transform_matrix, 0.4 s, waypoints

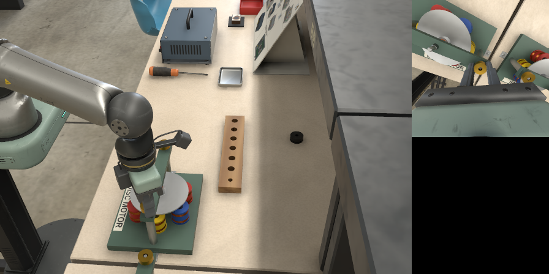R 527 -372 135, 0 0 -100, 49 -87 0, 25. Camera 726 -932 782, -10 76 -64, 99 10 -4
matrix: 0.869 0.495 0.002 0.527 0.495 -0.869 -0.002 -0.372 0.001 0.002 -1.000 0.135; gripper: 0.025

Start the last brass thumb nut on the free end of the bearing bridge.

matrix: 0.942 -0.336 -0.001 0.526 -0.336 -0.942 0.005 -0.372 -0.003 -0.004 -1.000 0.134; gripper: 0.015
